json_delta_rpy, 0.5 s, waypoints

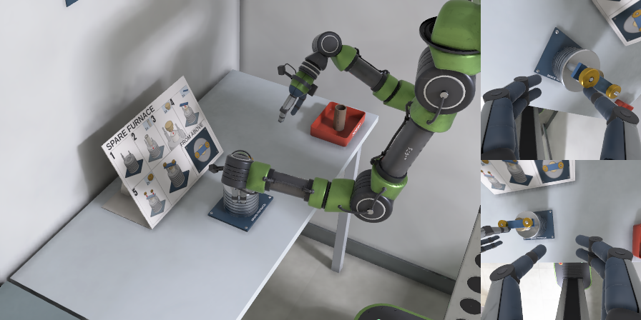R 539 -57 283, 31 11 -95, -4 -99 -13, 45, tips 0 -31 145, 12 31 146, -12 30 146. L 576 172 158, 14 -32 -94, 37 -86 35, 64, tips 0 44 146, 12 -37 146, -12 -38 146. Base. Camera -65 1462 1484, 34 -68 -65, -89 -45 1

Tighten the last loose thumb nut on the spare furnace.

{"right": {"position": {"x": 1.3, "y": 2.3, "z": -0.6}, "thumb": {"thumb_x": 0.0, "thumb_y": -0.6, "thumb_z": 0.0}, "index": {"index_x": 0.0, "index_y": 0.1, "index_z": -0.1}, "middle": {"middle_x": 0.0, "middle_y": -0.6, "middle_z": -0.1}}, "left": {"position": {"x": 39.0, "y": 11.3, "z": -0.7}, "rotation": {"roll": 0.1, "pitch": 0.1, "yaw": 0.2}, "grip": 0.46, "thumb": {"thumb_x": 0.0, "thumb_y": -6.1, "thumb_z": -1.0}, "index": {"index_x": 0.0, "index_y": -0.8, "index_z": -0.1}, "middle": {"middle_x": 0.0, "middle_y": 0.2, "middle_z": -0.2}}, "base": {"forward": -0.3, "left": 0.3, "turn_left": 0.1}}
